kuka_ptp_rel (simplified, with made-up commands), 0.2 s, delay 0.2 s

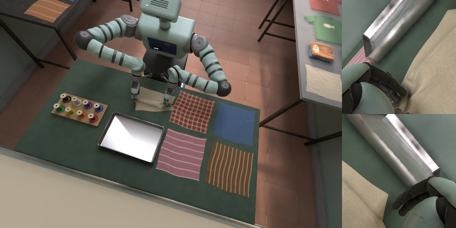R joints 117 54 -95 131 -152 95 -98, 478 -66 835, 0 0 -100, 100 0 0, 32, tips 12 17 104, 18 61 105, 3 62 105. L joints 84 61 -68 143 85 -118 138, 440 122 811, 0 0 -100, -100 0 0, 28, tips 13 -19 105, 18 -60 106, 3 -60 106. Torso joints 118. Base. Camera 960 219 1754, -42 -4 -91, -27 96 8

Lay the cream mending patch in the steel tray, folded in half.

R: GRIP(32.0)
L: PTP_REL {A1 1.05, A2 0.44, A3 0.47, A4 0.22, A5 1.56, A6 -0.14, A7 0.13}
L: GRIP(29.5)
